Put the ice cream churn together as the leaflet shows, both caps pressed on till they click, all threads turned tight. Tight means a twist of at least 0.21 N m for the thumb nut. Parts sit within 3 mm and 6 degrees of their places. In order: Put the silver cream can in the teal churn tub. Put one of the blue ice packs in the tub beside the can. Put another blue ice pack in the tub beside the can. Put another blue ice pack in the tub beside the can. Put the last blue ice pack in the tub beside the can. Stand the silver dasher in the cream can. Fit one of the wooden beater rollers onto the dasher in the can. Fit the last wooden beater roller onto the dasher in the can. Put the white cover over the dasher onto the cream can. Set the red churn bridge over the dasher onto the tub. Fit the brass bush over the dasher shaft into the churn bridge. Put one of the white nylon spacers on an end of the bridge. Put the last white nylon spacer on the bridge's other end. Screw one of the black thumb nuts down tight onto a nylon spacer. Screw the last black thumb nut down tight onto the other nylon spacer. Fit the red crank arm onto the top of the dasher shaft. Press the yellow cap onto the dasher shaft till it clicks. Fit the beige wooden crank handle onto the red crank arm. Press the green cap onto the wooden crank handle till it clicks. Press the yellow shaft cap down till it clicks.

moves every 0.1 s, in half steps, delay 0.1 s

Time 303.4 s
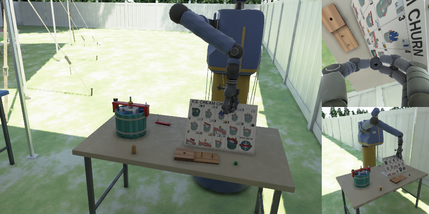C521 R602642625502600502560498580020t500477658i515519660m485519660e528504687

R397480540502472501500e428472554
R397480540502470501500e432472555
R399480541502470501500e424494558
R397478540502472501500e415510565
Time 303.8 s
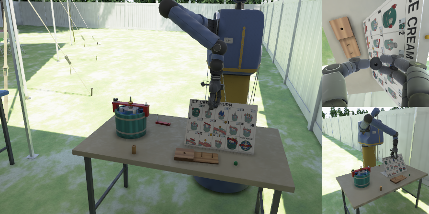C521 R580639634502600502541497591020t500477658i515519660m485519660e512497699

R396480542502472501500e417510569
R397478540500470500500e418520571
R399480541501470503500e428516569
R397480540501470503500e439502569
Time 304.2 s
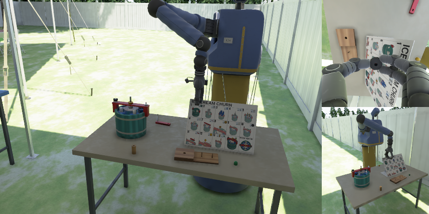C521 R557635642501600503521497598020t500477658i515519660m485519660e494499714

R400480539502472501500e448488569
R399478541502472501500e449490571
R399478541502470501500e440518576
R397480540499470502500e440524581
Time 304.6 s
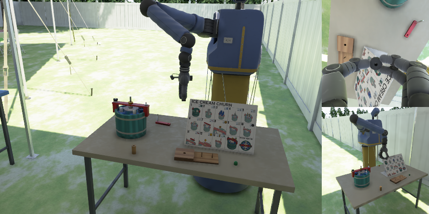C521 R535631650501600503500497600020t500477658i515519660m485519660e481497730

R396482542499472502500e451514577
R399484541501472503500e463500569
R399486541502470501500e466502568
R399492541502470501500e468504567
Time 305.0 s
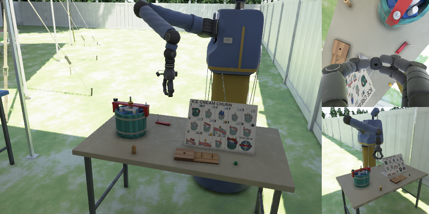C521 R513628659500600503478497598020t500477658i515519660m485519660e470500747

R399502541502470501500e470510563
R402520538499472502500
R415536535499474502500e471548546
R446544522501484503500e479554523
